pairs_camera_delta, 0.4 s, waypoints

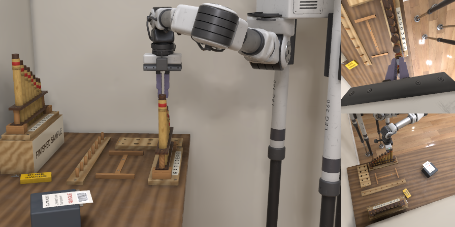R -23 -59 1502, 0 97 25, 100 1 -6, 8. Base. Camera 1308, -1 -97 -24

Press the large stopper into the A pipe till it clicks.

position x=-1 y=+23 z=-1 rotation rx=-0.3 ry=-0.1 rz=+0.2 grip=+1 | base forward=+0 left=-1 turn_left=+0.0
